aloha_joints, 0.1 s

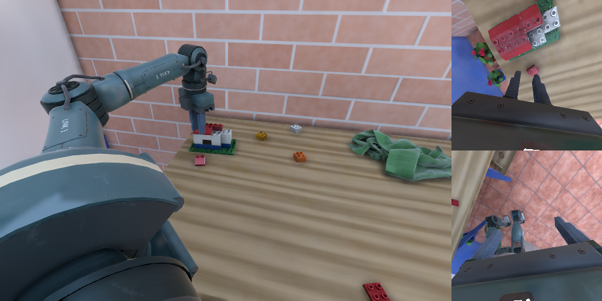R joints 130 68 -94 116 -60 113 -127, 330 -301 278, 0 0 -100, 0 -100 0, 110. L joints 92 87 -84 76 -92 98 -3, 372 616 111, 0 0 -100, 14 -99 0, 25. Torso joints 300. Base. Head 54 34. Camera 81 71 446, 49 67 -57, 81 -59 0
[1.611, 1.526, -1.467, 1.333, -1.606, 1.705, -0.054, 0.23, 2.270, 1.190, -1.633, 2.022, -1.054, 1.971, -2.210, 1.00, 0.300, 0.000, 0.000, 0.000, 0.940, 0.601]

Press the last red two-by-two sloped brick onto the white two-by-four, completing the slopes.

[1.584, 1.564, -1.473, 1.401, -1.586, 1.681, -0.188, 0.23, 2.270, 1.190, -1.633, 2.022, -1.054, 1.971, -2.210, 1.00, 0.300, 0.000, 0.000, 0.000, 0.939, 0.601]
